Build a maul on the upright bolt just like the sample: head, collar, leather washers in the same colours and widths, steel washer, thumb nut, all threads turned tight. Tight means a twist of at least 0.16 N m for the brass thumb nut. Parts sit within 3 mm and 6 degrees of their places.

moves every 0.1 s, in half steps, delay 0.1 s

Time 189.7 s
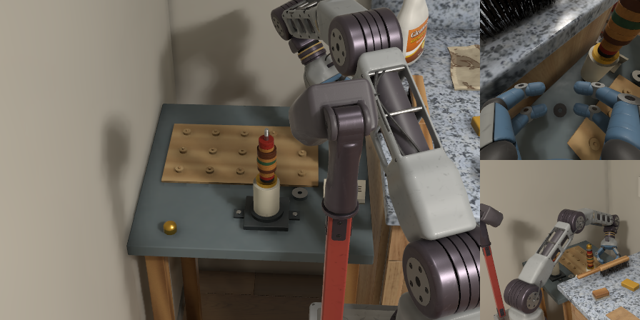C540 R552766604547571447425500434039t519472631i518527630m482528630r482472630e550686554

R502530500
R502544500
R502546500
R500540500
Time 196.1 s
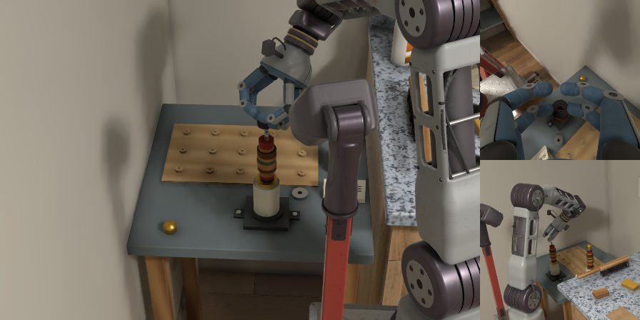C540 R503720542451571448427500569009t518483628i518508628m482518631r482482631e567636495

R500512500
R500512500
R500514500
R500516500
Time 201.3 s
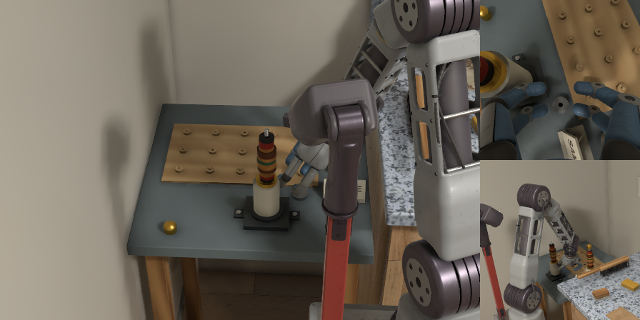C540 R519772561454587516532500595038t519473631i518527631m482527630r482473631e566638503

R500534500t500501500i500498500m500499500r500502500
R500524500t500505500i500495500m500495500r500505500
R500514500t500508500i500492500m500492500r500508500
R500510498t500511500i500489500m500489502r500511500
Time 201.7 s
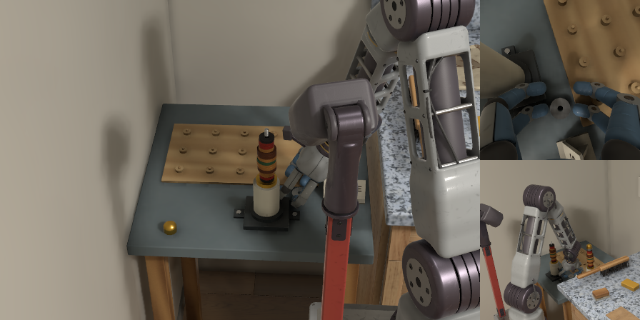C540 R519779562454587516532499595033t519476631i518525630m482526629r482476631e564641509

Rt500509500i500493500m500490502r500505500
Ri500495500m500500501r500499500
Rt500499499i500496500m500503500r500500499
Rt500500499
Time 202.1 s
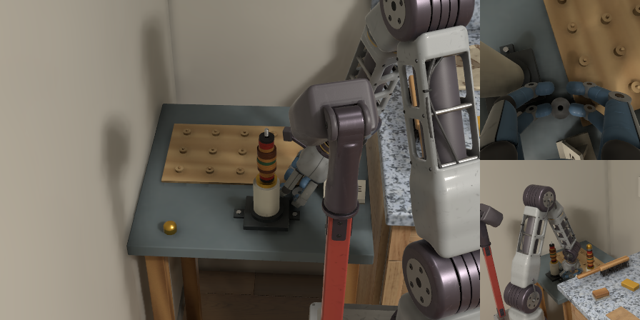C540 R520780562455588517532499595015t519486631i518516631m482521630r482479631e564641509

Rt500497500i500499500m500499501r500502500
Rt500500499i500497498m500495500r500505498
Rt500502498i500494496m500492499r500508497
hold
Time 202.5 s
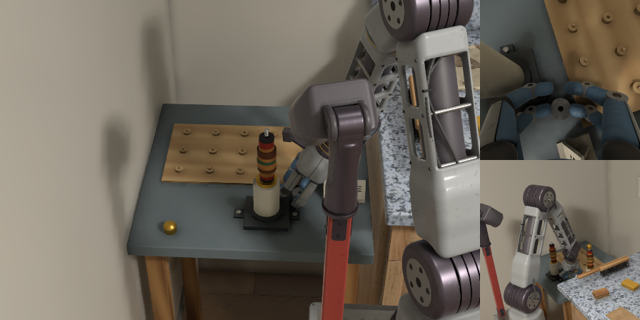C540 R520780561454587516532499595013t519484630i518513630m482521629r482479630e564641510

R500502500r500508497
R500494500i500499500
R500484500
R500474500
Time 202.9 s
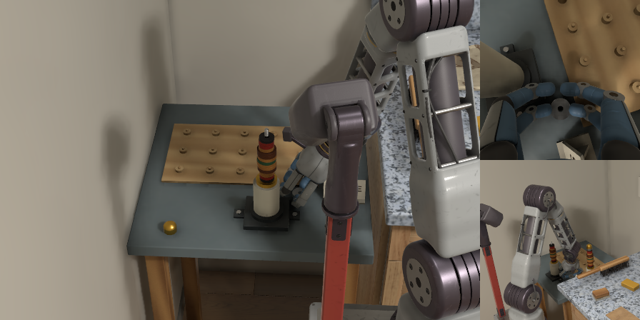C540 R520779561454587516532499595006t519487628i518508627m482521630r482480630e564641508

R500460500
R500442498500496502500
R498424498502490502500
R498410498501484504500
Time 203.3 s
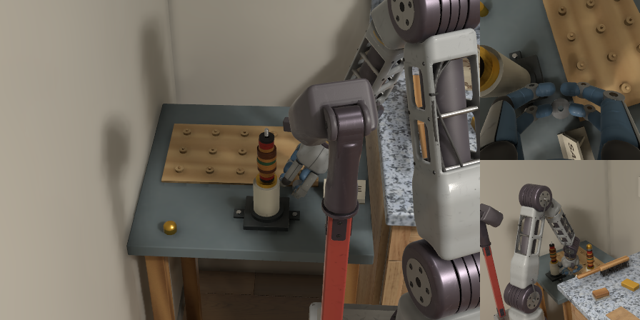C540 R519772561453587516531500595006t519487628i518509627m482521630r482480630e566638502

R497400495501480504500
R495396495501478504500
R491396492501478504500
R486398489499480506500
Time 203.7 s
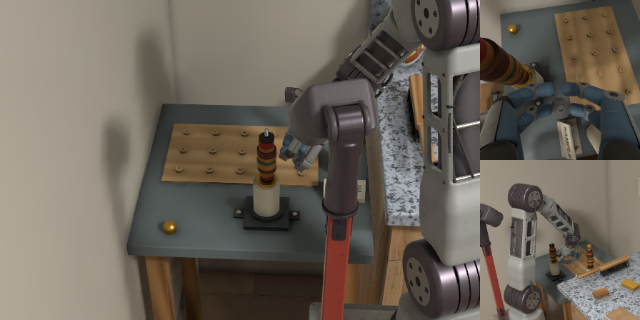C540 R518750560449585510517499599006t519487628i518509627m482521630r482480630e573633485

R477400481499480506500
R464406476501480506500
R452416467501478506500
R437430460499478506500
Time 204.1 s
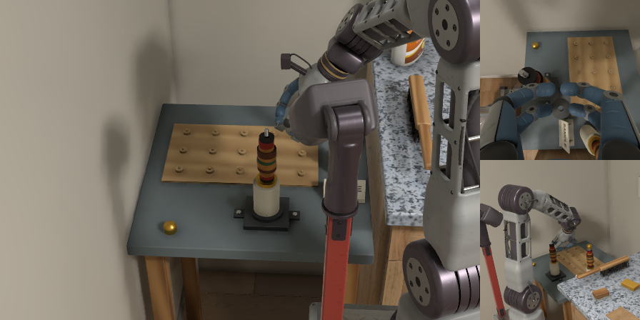C540 R514732557445584503505499600006t519487628i518509627m482521630r482480630e575631478

R430450455499480506500
R430472455499486506500
R440488463499490504500
R458498475
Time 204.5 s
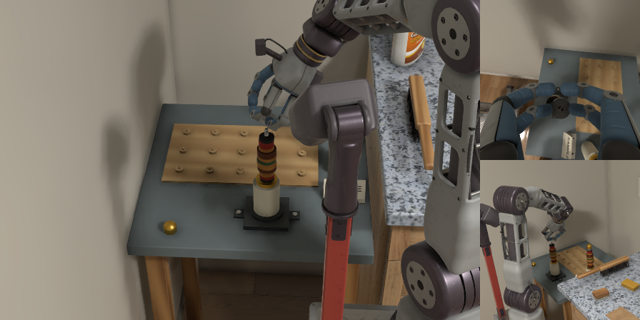C540 R499721547442581495491500600006t519487628i518509627m482521630r482480630e575631473

R476500487500498502500
R491500494
hold
hold
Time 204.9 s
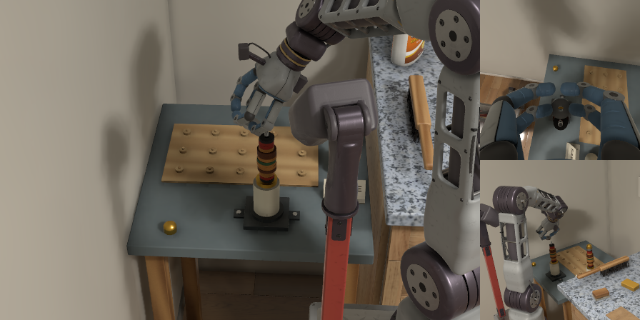C540 R495721544442581494489500599006t519487628i518509627m482521630r482480630e575631473

R500500500
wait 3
R516502501502500490500
R530504502502500482500
R534502503502500480500
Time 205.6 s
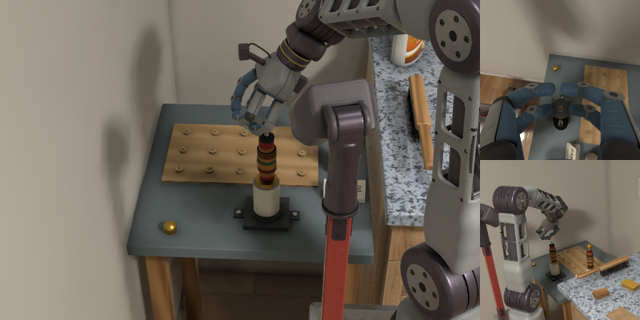C540 R497721544445583495489499599006t519487628i518509627m482521630r482480630e575631473

R528504504502500482500
R516506501
R506512499
R502514498
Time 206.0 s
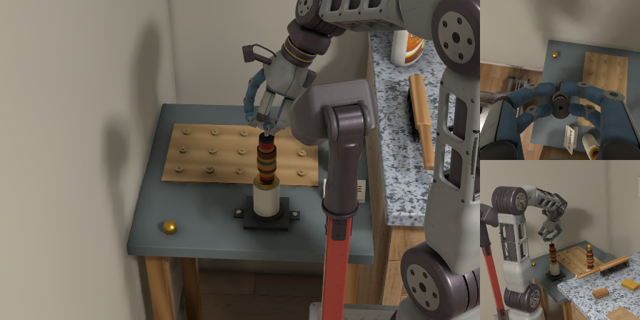C540 R502722545453588495489500599006t519487628i518509627m482521630r482480630e575631472

R500514500
R500514502
R500516500
R500516500
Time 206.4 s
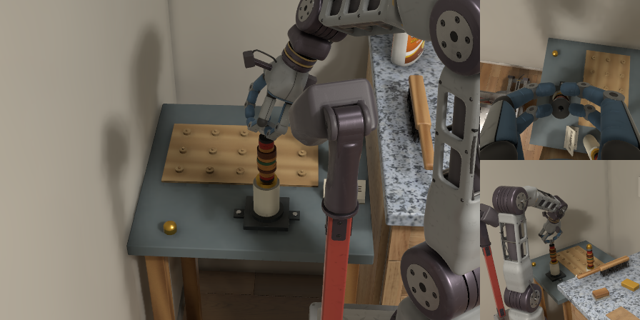C540 R502725545453588495489500599006t519487628i518509627m482521630r482480630e575631473

R500516500
R500512500t500496501i500505501m500497498r500503498
R500508500t500489503i500514503m500503500r500496500
R500504500t500485502i500520503m500508500r500491500
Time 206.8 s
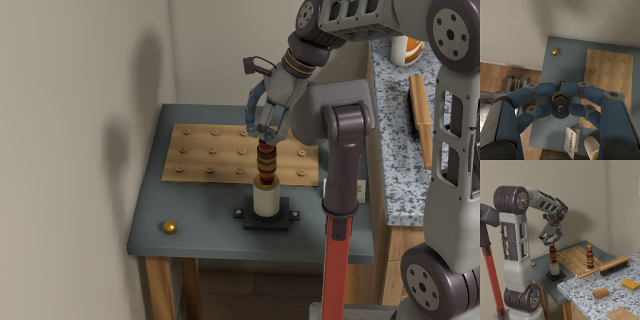C540 R502728545453588495489500599010t519485629i518511628m482521630r482480630e574631474

Rt500488502m500509501r500489501
Rr500492501
Rt500497500m500503500r500497500
Ri500502500r500499500
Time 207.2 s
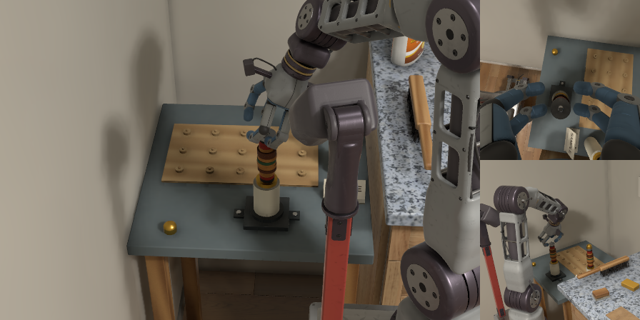C540 R502729545453588495489500599041t519471631i518528631m482529631r482471631e574631474

R500498500
R500492500
R500482500
R500470500
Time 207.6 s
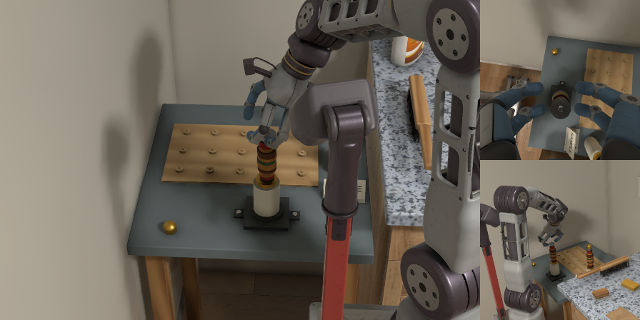C540 R502728544453588495489500599043t519470631i518529631m482529631r482470631e575631474

R486476497500496500500t500504500i500497500m500497500r500503500
R463498490500490502500t500504499i500496499m500497499r500503499
R443524488499482506500t500502500i500499500m500499500r500501500
R436538485498472510500i500499500m500499500r500501500
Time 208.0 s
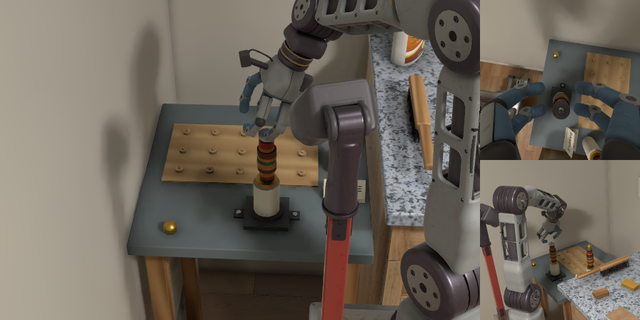C540 R499724544453588494486500599039t519473631i518528630m482528630r482472630e574631474

R436548485496466511500t500502499i500496499m500496499r500504499
R436552483495464513500t500499500i500499500m500499500r500501500
R436552485495466513500t500502499i500496499m500496499r500504499
R438552485496466511500t500500501i500501501m500501501r500499501
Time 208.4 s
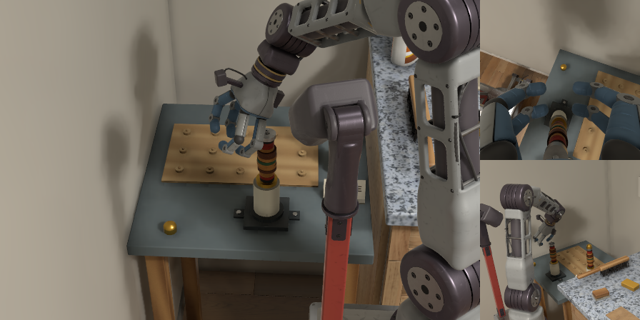C540 R486733540450584481465500594035t519474630i518525630m482525630r482475630e565633485

R440554485494464511500
R440556483494464511500
R440556483494464511500
R444556486492466511500
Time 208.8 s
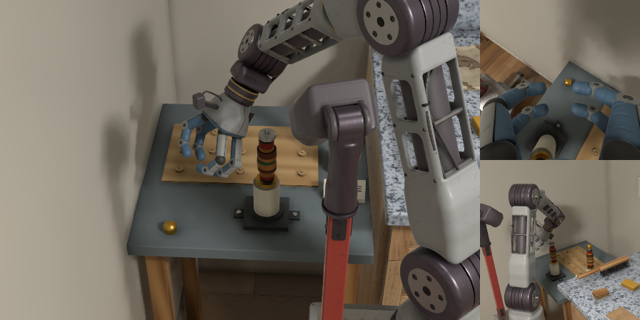C540 R472745536451579463441500581036t519474631i518526631m482526631r482474631e550641501

R445560489492466511500
R448562487492466509500
R451560488492468507500
R459556489493474505500
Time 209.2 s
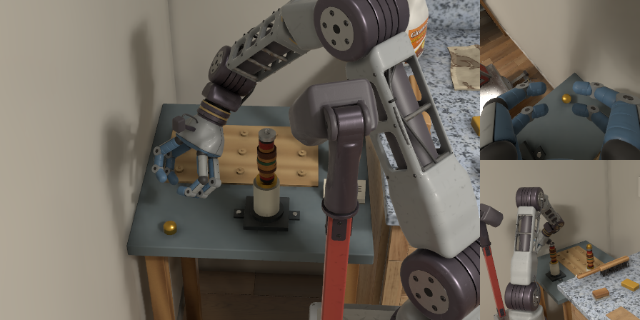C540 R461757532457573448423500564036t519474631i518526631m482526631r482474631e536652513

R473548494495484505500
R484534497
R494520499
hold
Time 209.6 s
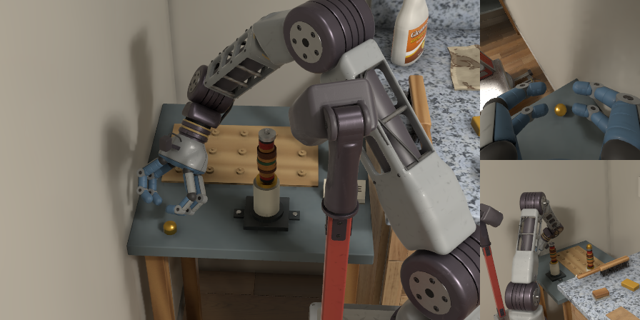C540 R456766531460571441417500556036t519474631i518526631m482526631r482474631e530658517

hold
hold
hold
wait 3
R500516500
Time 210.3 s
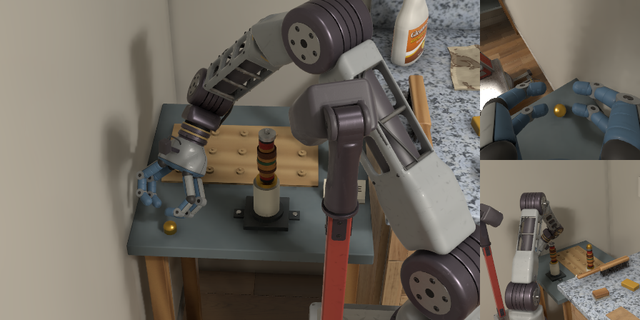C540 R456766531460571442417500556036t519474631i518526631m482526631r482474631e530658517

R502532498
R502546498
R500548498
R500544500
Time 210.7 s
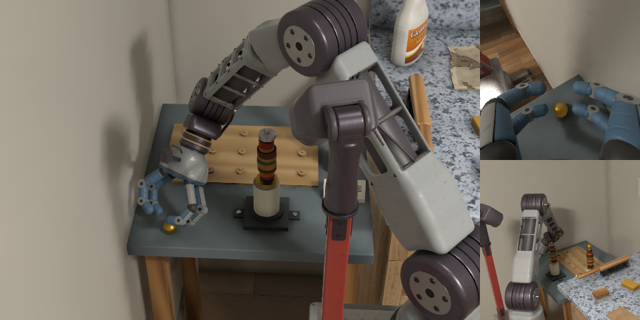C540 R456774531460571441417500556036t519474631i518526631m482526631r482474631e527662520

R500534500t500502500i500498500m500498500r500502500
R500522502t500506500i500495500m500495500r500505500
R500514500t500509500i500491500m500491500r500509500
R500508500t500511500i500489500m500489500r500511500
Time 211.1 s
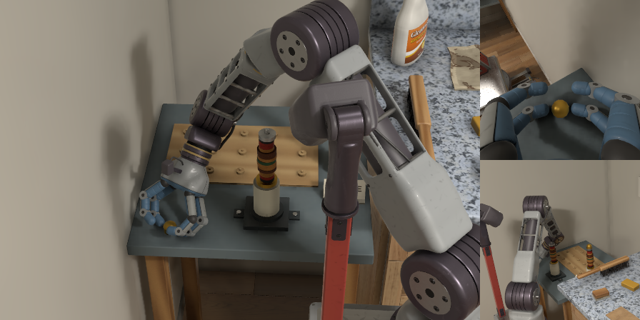C540 R456779531460571441417500556029t519478631i518523631m482523630r482476630e526665522

Rt500508500i500490500m500489501r500511501
Rt500506500i500495500m500501501r500499501
Rt500494499i500499499m500498499r500501499
Rt500495498i500498497m500495497r500505497
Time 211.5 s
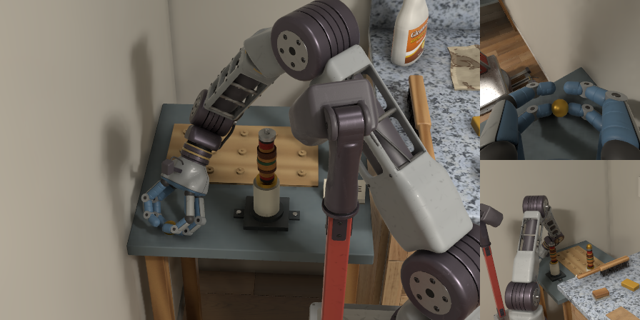C540 R456779531460571442417500556010t519487631i518513631m482518631r482481631e526664522

Rt500497498i500495496m500492497r500508497
hold
Ri500497499
Rr500507498
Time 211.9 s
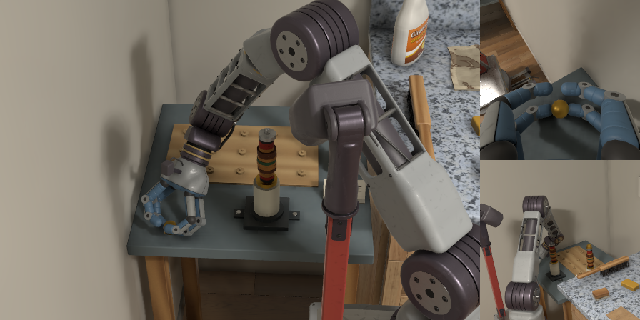C540 R456779531460571442417500556009t519483629i518509627m482518630r482481629e526665522

R500502500
R500494500
R500484500
R500472498
R502458500
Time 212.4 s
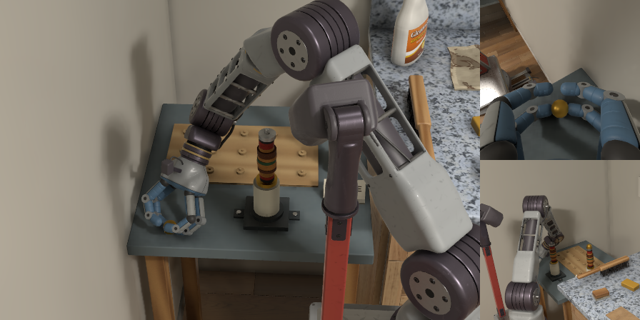C540 R456777531460571442417500556009t519483629i518509627m482518630r482481630e527663521

R506442501
R516424503
R530410502
R542406505
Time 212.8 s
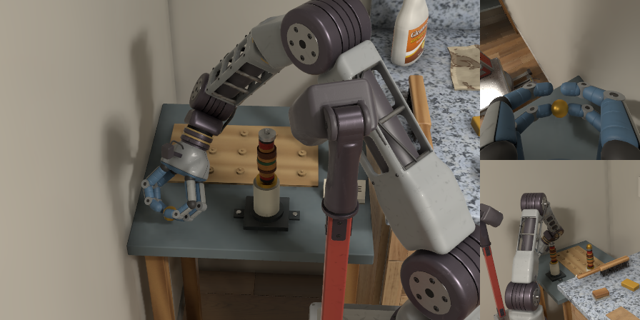C540 R458765531460571442417500556009t519483629i518509627m482518630r482481630e533655516

R552408505
R562412507
R570416508
R574420509
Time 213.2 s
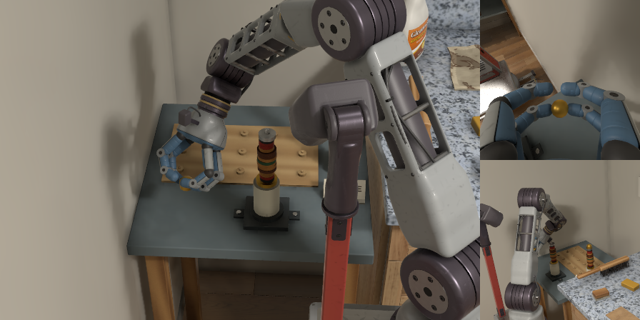C540 R469746532460571442417499556009t519483629i518509627m482518630r482481630e545646508

R576424510
R580428510
R581432511
R582438509
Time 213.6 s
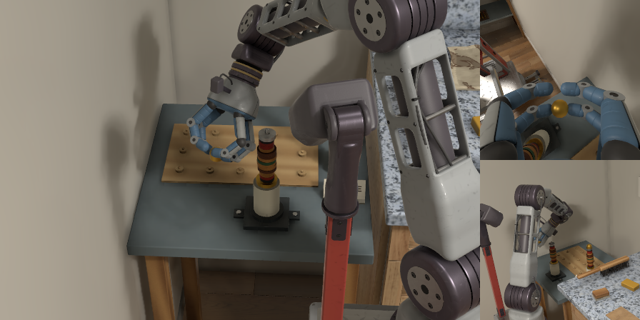C540 R485731535460571442417499556009t519483629i518509627m482518630r482481630e557639501

R576446508
R564460507
R544476505
R524490503
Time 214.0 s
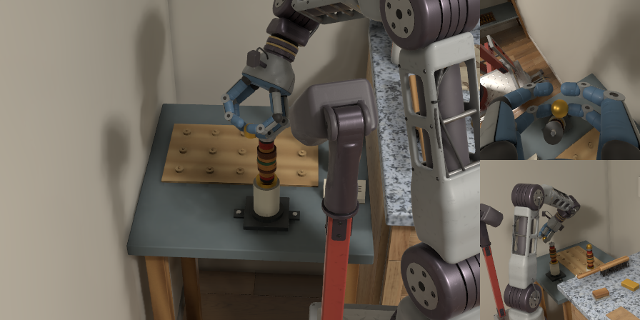C540 R499721536460571442417499556009t519483629i518509627m482518630r482481630e564636496

R510496502
hold
hold
hold
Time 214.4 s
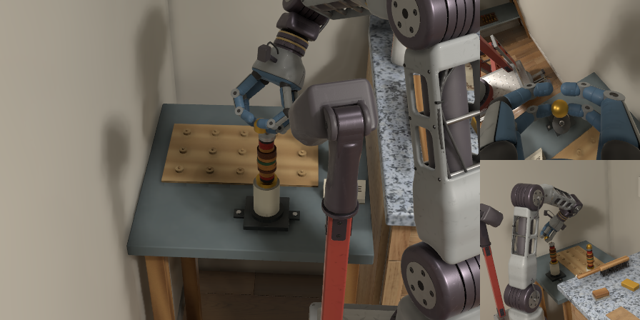C540 R501720536460571441417500556009t519483629i518509627m482518630r482481630e565636496

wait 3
R506500511
R512500523
R513502527
R510502520
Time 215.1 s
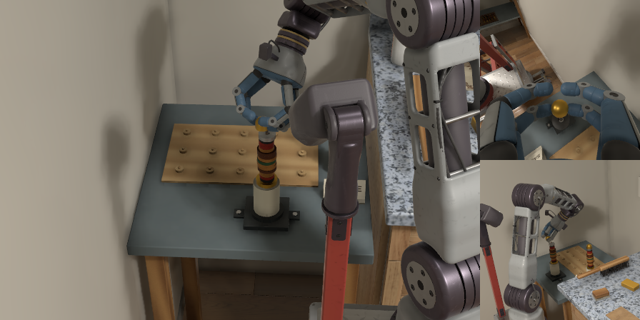C540 R503720539460571441417500556009t519483629i518509627m482518630r482481630e564637498

R506506511
R503510505
R502514500
R500514500
